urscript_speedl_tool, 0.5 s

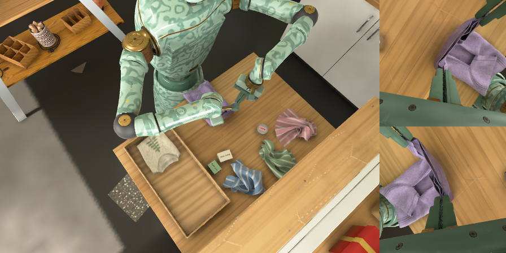R 109 902 380, 19 96 21, 29 15 -94, 3. L 212 899 454, -26 96 -13, -85 -16 51, 3. Base. Camera 1011, -1 94 34, 100 1 0

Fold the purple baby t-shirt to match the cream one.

speedl(in_tool([0.013, 0.019, 0.000, 0.00, 0.00, 0.00]), a=5) # right
rq_move(255) # right
speedl(in_tool([0.004, -0.024, -0.003, 0.01, -0.01, 0.00]), a=5) # left
rq_move(255) # left
set_base([-0.020, -0.005, 0.000])
